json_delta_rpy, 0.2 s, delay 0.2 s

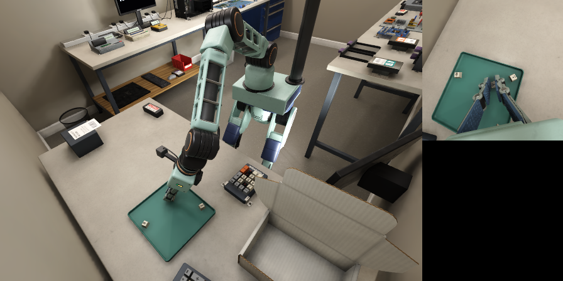R 684 19 36, 20 -43 -88, -90 -43 0, 13. Base. Camera 888 382 642, -55 -45 -70, -58 81 -7

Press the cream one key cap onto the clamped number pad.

{"arm": {"position": {"x": -21.4, "y": 20.3, "z": 12.4}, "rotation": {"roll": -3.4, "pitch": -1.7, "yaw": 13.8}, "grip": 0.05}}
